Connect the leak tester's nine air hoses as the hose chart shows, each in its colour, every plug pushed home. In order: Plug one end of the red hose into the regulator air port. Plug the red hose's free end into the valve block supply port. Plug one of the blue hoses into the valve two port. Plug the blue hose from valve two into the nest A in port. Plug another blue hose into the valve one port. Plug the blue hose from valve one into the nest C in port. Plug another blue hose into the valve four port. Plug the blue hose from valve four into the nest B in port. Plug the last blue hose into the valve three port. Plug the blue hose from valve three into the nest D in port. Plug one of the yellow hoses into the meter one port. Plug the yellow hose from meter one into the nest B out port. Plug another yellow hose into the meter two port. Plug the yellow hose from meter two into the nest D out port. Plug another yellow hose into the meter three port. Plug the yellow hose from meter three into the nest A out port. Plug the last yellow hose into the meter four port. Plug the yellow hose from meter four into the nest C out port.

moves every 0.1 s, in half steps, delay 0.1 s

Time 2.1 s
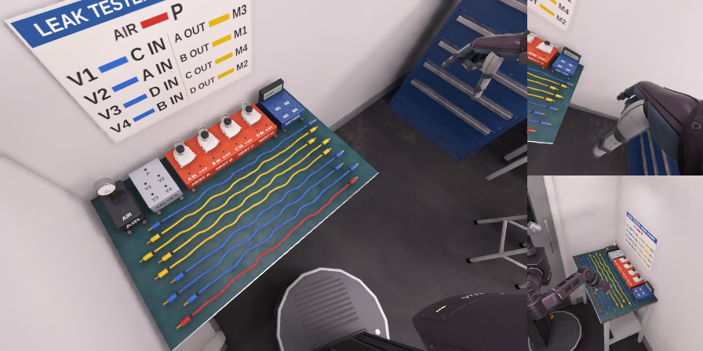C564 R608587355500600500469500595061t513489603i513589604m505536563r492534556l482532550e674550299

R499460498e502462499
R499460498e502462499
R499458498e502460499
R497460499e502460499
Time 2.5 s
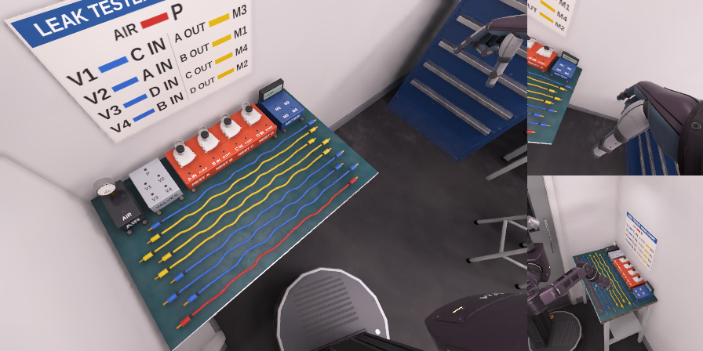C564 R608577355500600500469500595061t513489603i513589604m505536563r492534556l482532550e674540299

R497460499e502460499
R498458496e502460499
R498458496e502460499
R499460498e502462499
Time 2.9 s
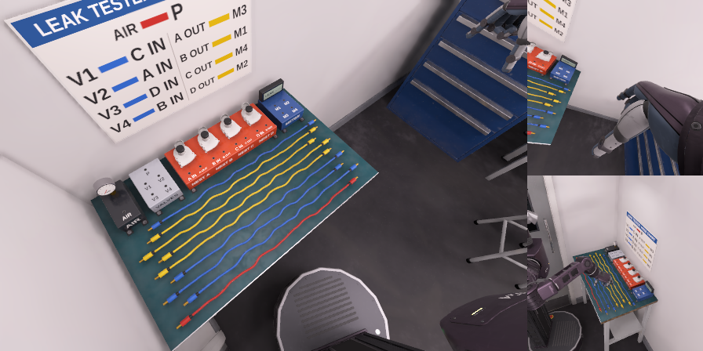C564 R608568355500600500469500595061t513489603i513589604m505536563r492534556l482532550e674531299

R497464499e503464501
R497474499e503468501
R497486499e503482501
Re502496499
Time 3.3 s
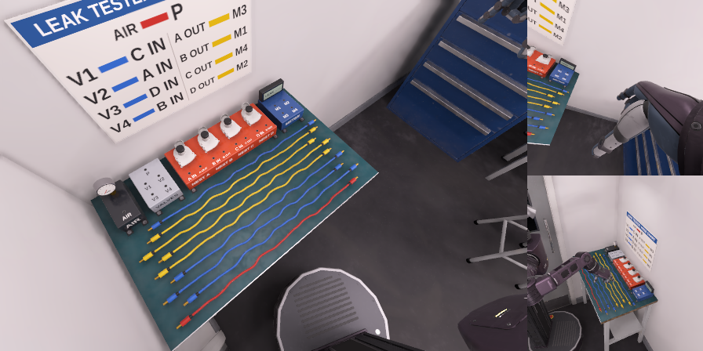C564 R608563355500600500469500595061t513489603i513589604m505536563r492534556l482532550e674525299

hold
hold
hold
R497498497
R496500495
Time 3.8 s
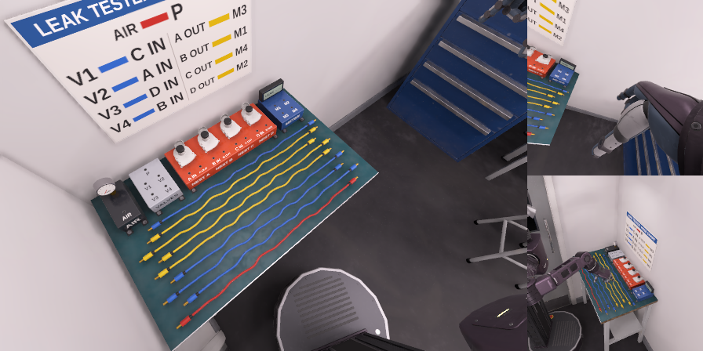C564 R608563355500600500469500595061t513489603i513589604m505536563r492534556l482532550e674524299

R491504495497500503500
R485510491494498507500
R478516490493498508500
R472522486490498511500
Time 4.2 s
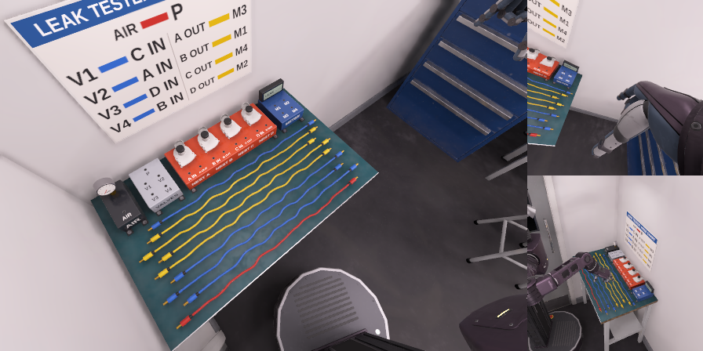C564 R605565354497600497468502595061t513489603i513589604m505536563r492534556l482532550e674525300

R466526483487496515500e500522513
R462528480484496518500e500528515
R458532475481498520500e497530517
R454534471476500524500e496530515
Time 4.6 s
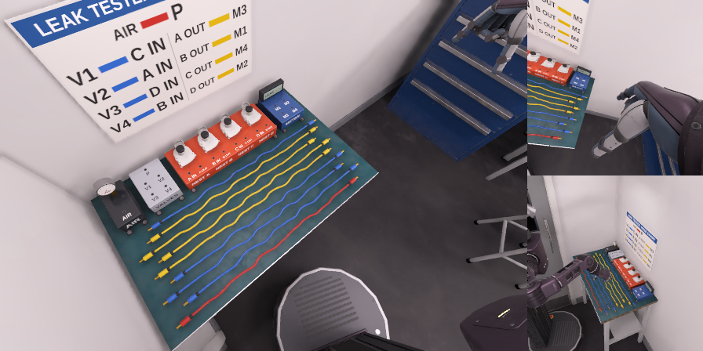C564 R598570350486598487465508594061t513489603i513589604m505536563r492534556l482532550e673528303

R450536468473500528500e498532514
R448536464471500529500e499538516
R446534459468502530500e499544516
R445532457464504532500e499550516
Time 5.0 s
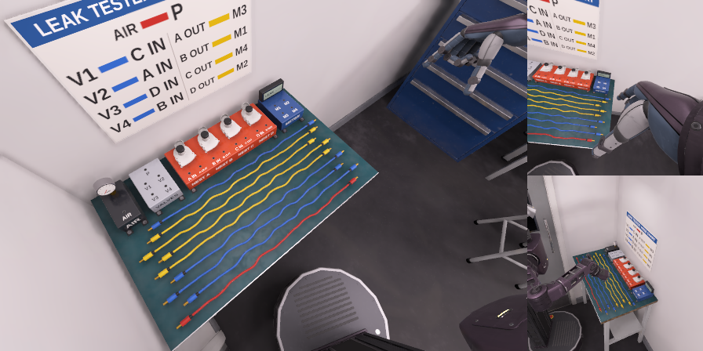C564 R585579342465587465463521590061t513489603i513589604m505536563r492534556l482532550e671537307

R446530454461506535500e499548512
R448526453458510537500e503550507
R451520454451512538500e502560508
R454516457449516539500e502562504
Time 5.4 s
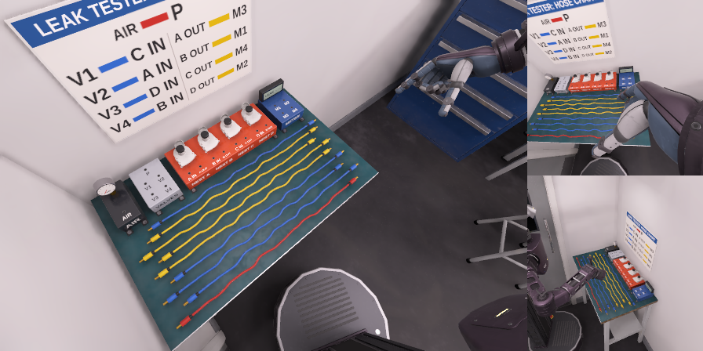C564 R574583332442560445460539583061t513489603i513589604m505536563r492534556l482532550e671548310

R458514462447518538500
R465510467442522537500
R471504476440526536500e508568490
R476506482437528535500e510582482
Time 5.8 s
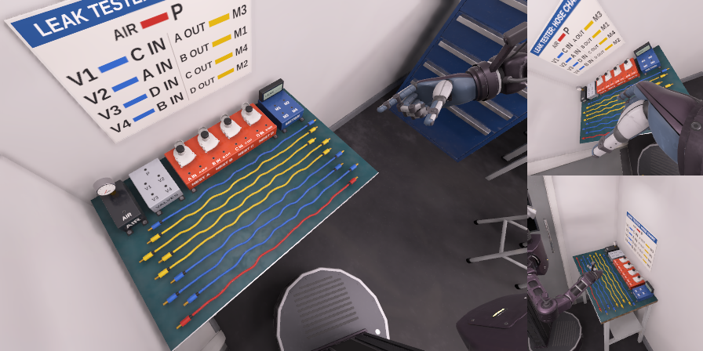C564 R566584326424523439459557571061t513489603i513589604m505536563r492534556l482532550e671556310

R485508491434530534500e512574477
R494510501432534533500e514566472
R500516509431538532500e516562468
R505522515424540530500e515562465
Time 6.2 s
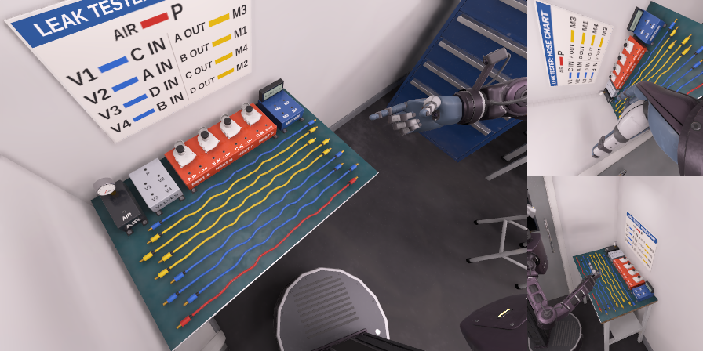C564 R564585326412476459457576548061t513489603i513589604m505536563r492534556l482532550e673572306

R507528521411542532500e510566460
R509538524397546534500e505568458
R508548523381546537500e500572456
R507556516377544543500
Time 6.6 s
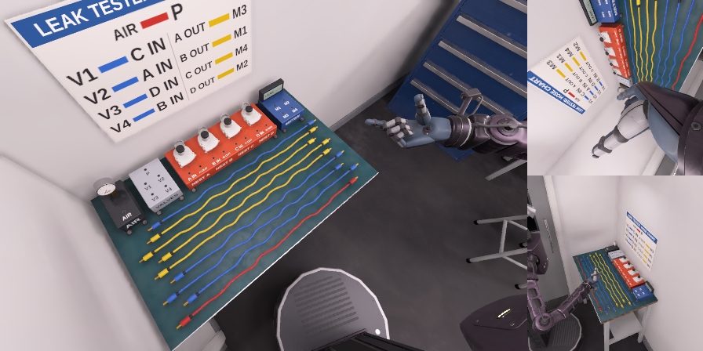C564 R566592334421445526443582499061t513489603i513589604m505536563r492534556l482532550e675589296

R511560510375542548500
R515564504378538551500e489564448
R517566499386538554500e488558446
R520568491392538556500e489554443
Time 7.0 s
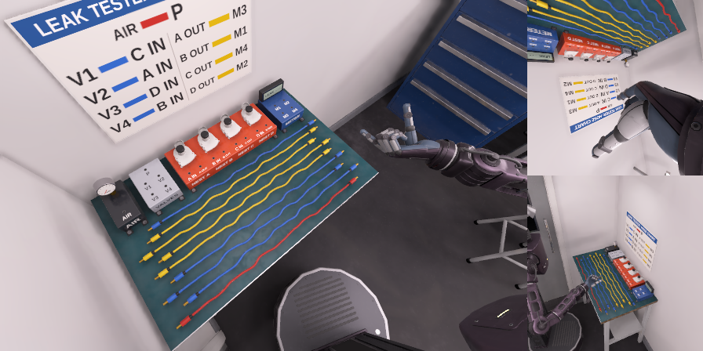C564 R571606337455474585413534464061t513489603i513589604m505536563r492534556l482532550e672603285

R526570484395540559500e491548438
R530572480398542560500e492544433
R532570474403544562500e493540431
R535570466408548564500e494534428
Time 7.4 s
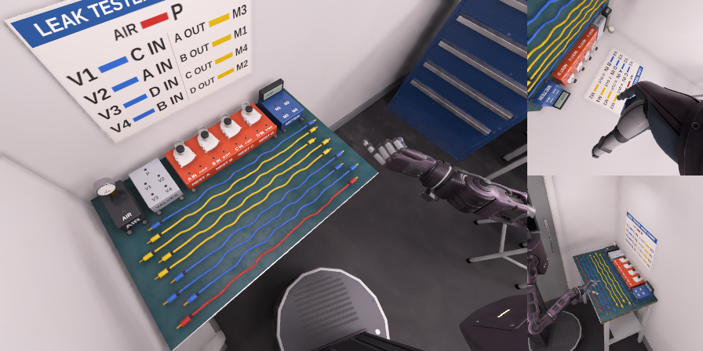C564 R577621334480524595403479485061t513489603i513589604m505536563r492534556l482532550e671610275

R538568463415552563500e493528426
R539562460422554560500e494522428
R541560459428556559500e494518428
R542556457435556556500e494512430
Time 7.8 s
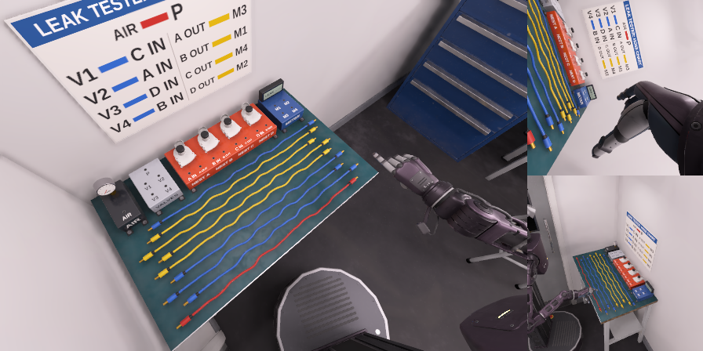C564 R586637326489571570428446543061t513489603i513589604m505536563r492534556l482532550e670616260

R544552456441558553500e494508430
R544546456447560548500e495504432
R544542456455558545500e496500438
R542538457459556541500e495498441
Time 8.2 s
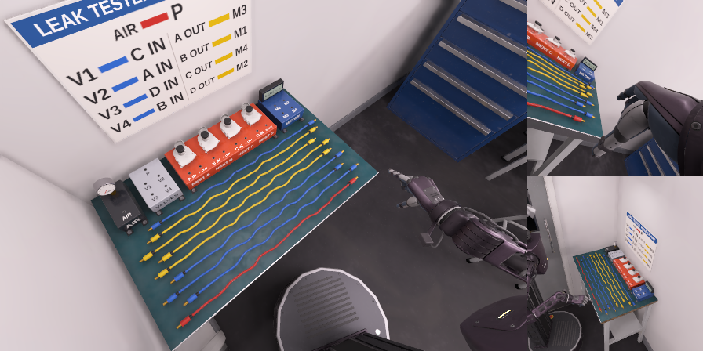C564 R597649314480590539484457589061t513489603i513589604m505536563r492534556l482532550e669618242

R541534459466554535500e495496445
R539528460470552531500e495492450
R538526463475550527500e496492453
R535522466480546523500e497492460
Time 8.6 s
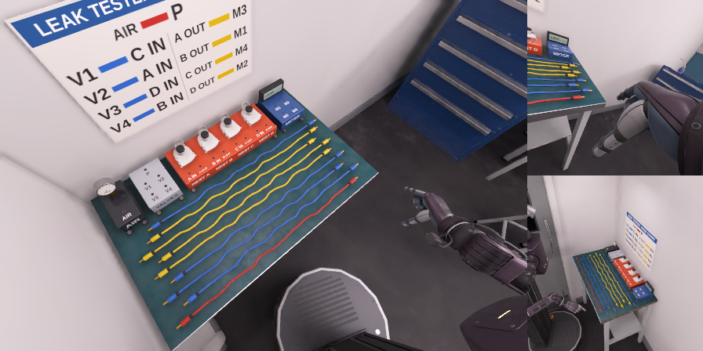C564 R606656305470591528527480594061t513489603i513589604m505536563r492534556l482532550e668616231

R532520468482540519500e497492464
R529516471485534516500e497490470
R524512476488530512500e497492475
R518508481491524509500e496494482
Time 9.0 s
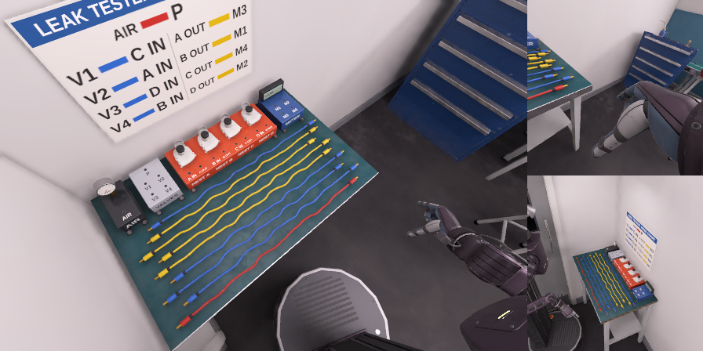C564 R612659299465590526551494586061t513489603i513589604m505536563r492534556l482532550e668614225

R514506487494518505500e498496486
R509504491496512502500e498498492
R503502497498506501500
hold
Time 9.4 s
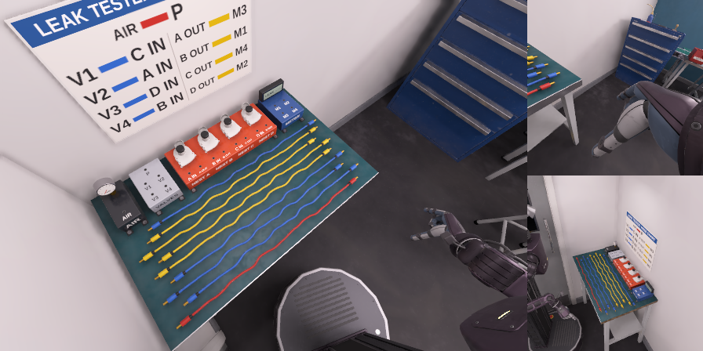C564 R615660296465590527561500579061t513489603i513589604m505536563r492534556l482532550e667613222

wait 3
R496500500
R494500501
hold
hold
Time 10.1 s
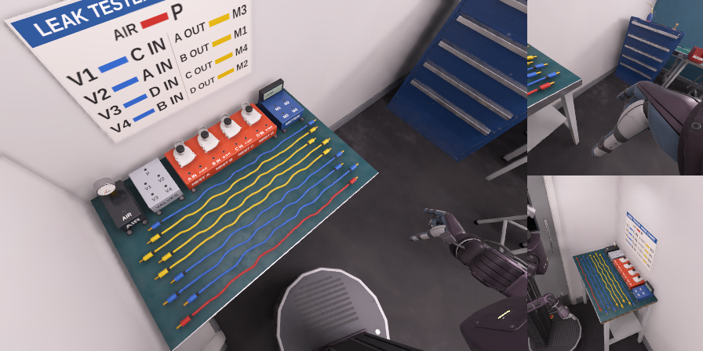C564 R614660296465590527561500579061t513489603i513589604m505536563r492534556l482532550e667614222

hold
B500500501
B501501506
B503502514
B504504522
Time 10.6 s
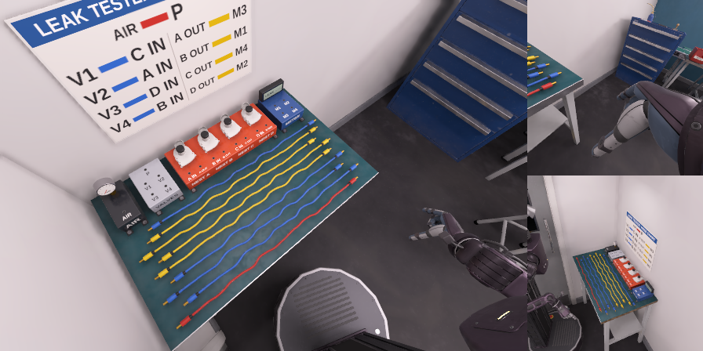C564 R613660297465590526560500580061t513489603i513589604m505536563r492534556l482532550e666614223

R497502503 B505505529
B507506536
R498500501 B508508543
B509509549
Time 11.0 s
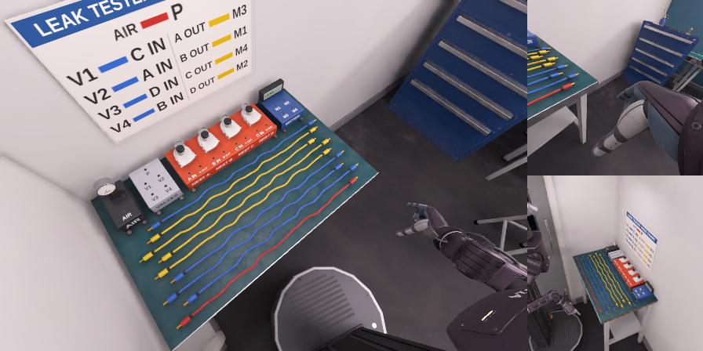C564 R602660300462590523552500585061t513489603i513589604m505536563r492534556l482532550e663614231

B510510555
B511511561
B511512566
B512513571
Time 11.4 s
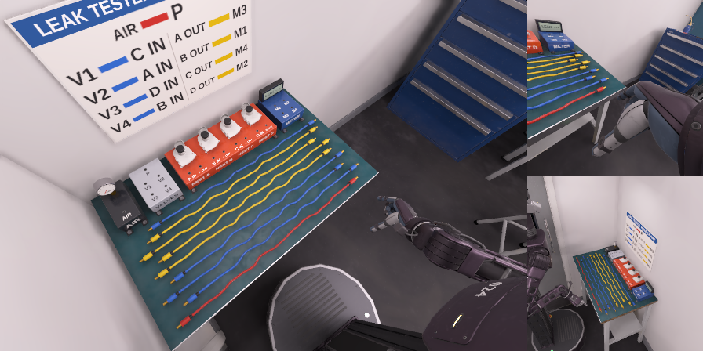C564 R582660304459590516536500593061t513489603i513589604m505536563r492534556l482532550e655614245

B513513574
B514514577
B514515580
B514515582
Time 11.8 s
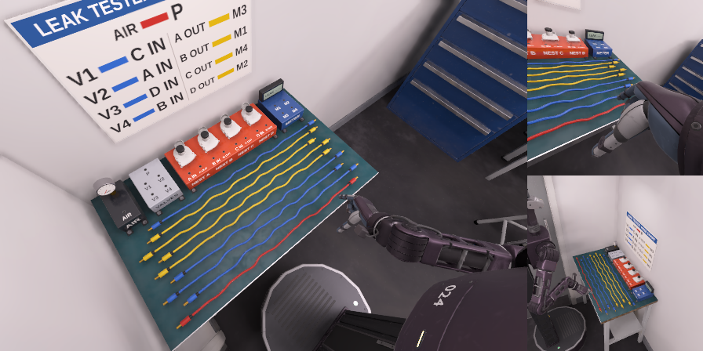C564 R552661302456590505511500599061t513489603i513589604m505536563r492534556l482532550e635614266

B514515583
B515515582
B515515582
B514515581
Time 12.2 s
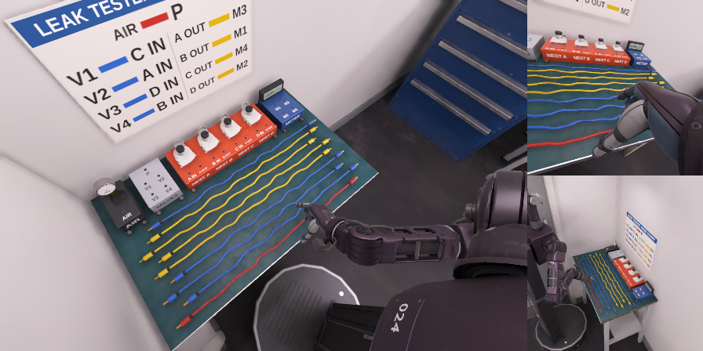C564 R524660293457590494486500599061t513489603i513589604m505536563r492534556l482532550e613614279

B513514579
B513514576
B513513573
B513513570
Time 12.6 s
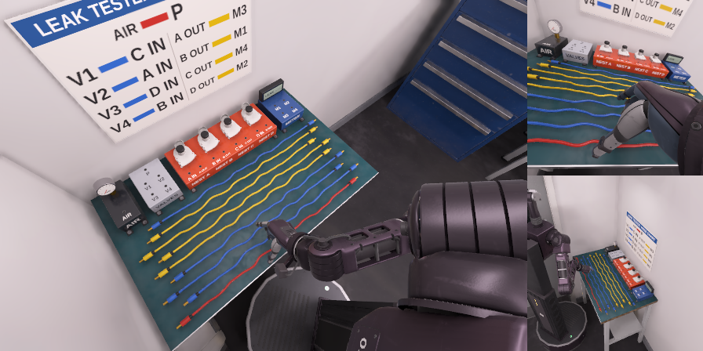C564 R503660280459590485466500594061t513489603i513589604m505536563r492534556l482532550e597614284

B512512565
B511511561
B510510555
B508509548
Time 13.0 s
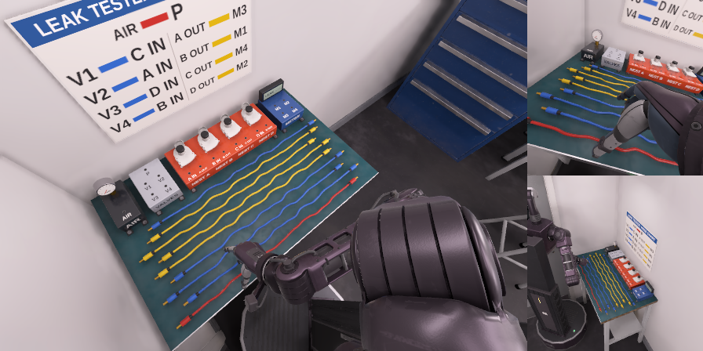C564 R486661265463590477448500585061t513489603i513589604m505536563r492534556l482532550e576614287

B507507542
B506506535
B505505528
B504504521
